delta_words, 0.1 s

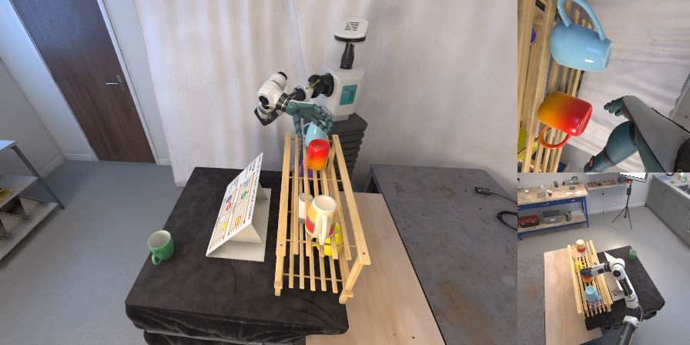R 192 429 757, 34 44 -83, 92 0 38, 96, tips 15 -12 123, 21 105 124, 4 106 125, -13 107 122, -28 104 102. Base. Camera 856, -1 63 78, 100 2 0

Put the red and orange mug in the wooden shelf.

R right 18 down 5 away 5 tipnear 1 ccw 2 tipright 1t500500500i500500500m500500500r500500500l500501500 B500500500
